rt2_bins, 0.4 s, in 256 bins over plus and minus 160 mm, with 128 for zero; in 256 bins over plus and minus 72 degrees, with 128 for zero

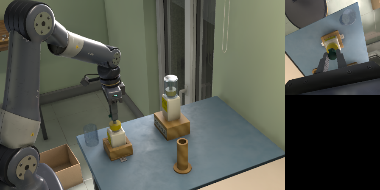R 424 205 169, 0 0 -100, 14 99 0, 24. Base. Camera 65 -857 902, 35 79 -51, 90 -44 -6

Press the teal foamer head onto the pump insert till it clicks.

0 128 129 122 128 128 128 226 128 128 128
